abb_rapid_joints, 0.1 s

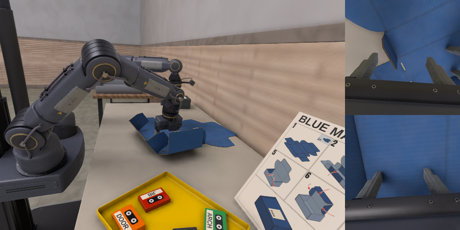R joints 5 42 19 81 -23 64 -79, 537 -134 16, -4 21 -98, 98 17 0, 80. L joints -20 60 4 37 -18 88 5, 628 20 104, 2 -9 -100, -32 -94 8, 93. Torso joints 379. Base. Camera 303 -879 397, 31 89 -32, 95 -31 6
T_ROB_R: MoveAbsJ [5.4,42.4,19.2,80.6,-23.0,63.9,-79.2], vmax, fine, tool0;
T_ROB_R: g_MoveTo 80.1;
T_ROB_L: MoveAbsJ [-20.0,60.4,4.2,36.7,-17.9,87.8,4.7], vmax, fine, tool0;
T_ROB_L: g_MoveTo 93.1;
Set_torso [379.5];
Set_base [0.0,0.0,0.0];

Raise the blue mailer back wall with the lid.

T_ROB_R: MoveAbsJ [5.8,43.2,18.9,81.5,-23.3,62.4,-79.3], vmax, fine, tool0;
T_ROB_L: MoveAbsJ [-18.1,59.9,6.9,37.2,-20.4,88.1,-15.8], vmax, fine, tool0;
T_ROB_L: g_MoveTo 105.0;
Set_torso [378.5];
